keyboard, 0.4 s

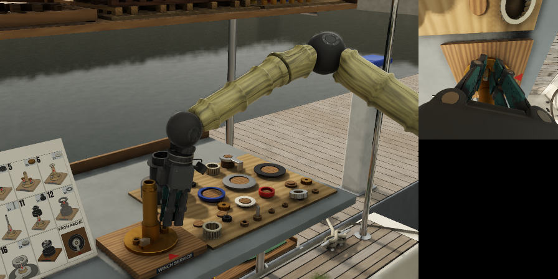R -86 609 1095, -14 99 -7, 36 -1 -93, 17. Camera 684, 0 34 94, 100 -1 0

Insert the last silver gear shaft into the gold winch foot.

> d3 r19 w1 q1
